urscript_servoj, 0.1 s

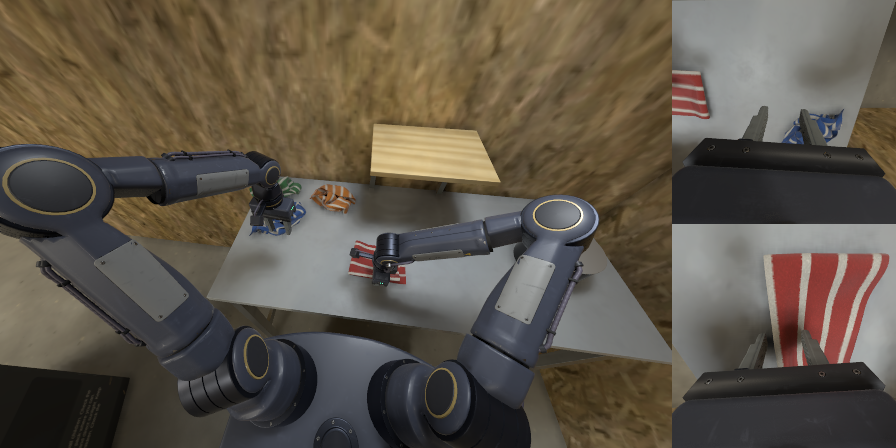R joints 16 58 42 120 90 -55 2, 398 -83 17, 15 0 -99, 99 -4 15, 49. L joints 23 22 31 106 -36 62 20, 429 237 182, 0 0 -100, 9 100 0, 45. Torso joints 523. Base. Head 8 52. Camera 47 11 730, 61 9 -79, 14 -99 0
servoj([0.2868, 1.0129, 0.7308, 2.0914, 1.5711, -0.9660, 0.0422]) # right
rq_move(141) # right
servoj([0.4042, 0.3863, 0.5417, 1.8531, -0.6226, 1.0842, 0.3541]) # left
rq_move(151) # left
set_torso([0.523])
set_base([0.000, 0.000, 0.0000])
set_head([0.1405, 0.9072])

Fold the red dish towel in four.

servoj([0.2861, 1.0168, 0.7279, 2.0898, 1.5687, -0.9651, 0.0429]) # right
rq_move(162) # right
set_head([0.1379, 0.9065])
